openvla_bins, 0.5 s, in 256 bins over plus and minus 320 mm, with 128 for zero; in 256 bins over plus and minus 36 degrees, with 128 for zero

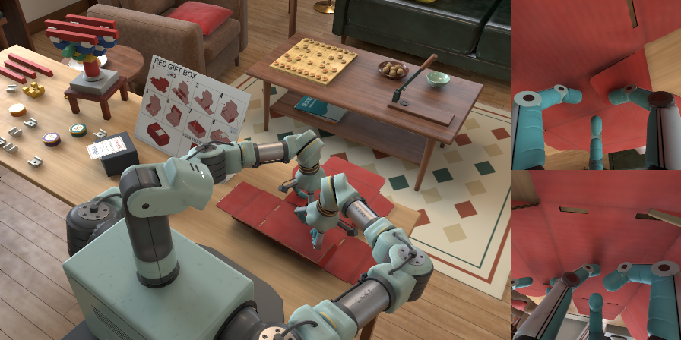R 167 177 1372, -14 53 84, -89 30 -33, 9, tips 0 0 147, 17 9 108, -16 9 108. L 177 97 1471, 16 68 72, -81 -33 49, 43, tips 0 28 132, 26 -15 133, -27 -15 133. Base. Camera 1806, 0 -74 -67

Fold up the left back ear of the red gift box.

128 128 128 128 128 128 34 128 128 128 128 128 128 128 128 128 112 110 128 129 126 130 60 128 126 128 126 129 128 130 129 128 128 128 128
